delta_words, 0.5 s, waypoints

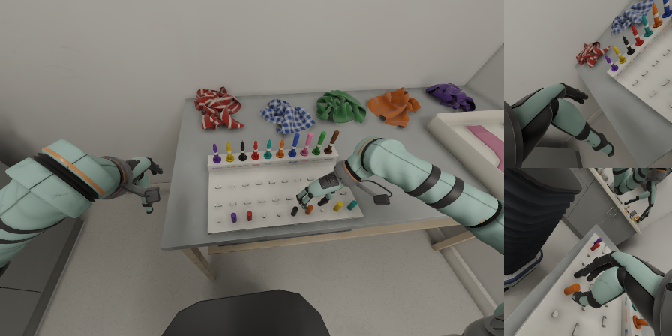R 176 471 248, 1 100 0, -100 1 -8, 30, tips 13 18 104, 20 61 105, 5 61 105. L -210 363 224, 0 100 0, 13 0 -99, 81, tips 13 10 103, 18 -89 104, 3 -90 105. Base. Camera 540, 1 79 62, 100 -2 0

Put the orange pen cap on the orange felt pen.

R down 29 close 15t499507500i500491500m500490500 L right 0 B500500500
